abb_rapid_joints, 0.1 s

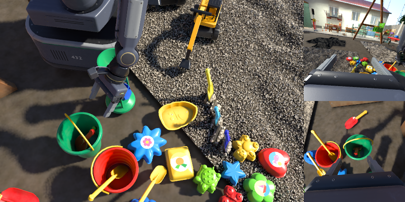R joints 7 51 -51 119 129 -17 146, 197 -520 298, -39 -43 -81, -72 70 -2, 80. L joints -7 43 -13 138 128 78 -5, 425 23 495, 63 -78 -7, -77 -63 6, 110. Torso joints 26. Camera 407 -880 1060, -4 46 -88, 99 13 2
T_ROB_R: MoveAbsJ [7.0,50.7,-51.3,119.1,128.8,-17.3,146.4], vmax, fine, tool0;
T_ROB_R: g_MoveTo 79.5;
T_ROB_L: MoveAbsJ [-7.2,43.4,-12.7,138.0,128.1,77.9,-4.6], vmax, fine, tool0;
T_ROB_L: g_MoveTo 110.0;
Set_torso [25.7];

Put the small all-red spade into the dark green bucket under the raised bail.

T_ROB_R: MoveAbsJ [5.4,47.1,-49.1,118.4,130.4,-22.8,144.5], vmax, fine, tool0;
T_ROB_R: g_MoveTo 110.0;
T_ROB_L: MoveAbsJ [-7.2,43.4,-12.7,138.0,128.1,77.9,-4.5], vmax, fine, tool0;
